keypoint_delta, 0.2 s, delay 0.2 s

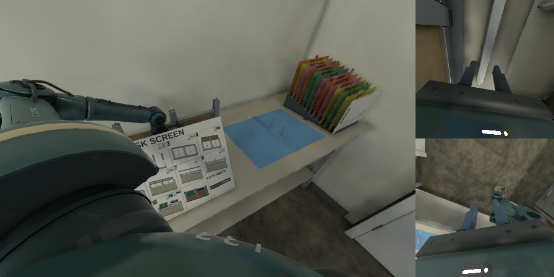R 442 279 -140, 0 100 0, -42 0 -91, 34. L -189 518 466, 1 100 0, 39 0 -92, 38. Base. Head 41 42. Camera 569, 0 67 74, 100 0 0

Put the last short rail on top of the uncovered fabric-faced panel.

L501510501 B500500500
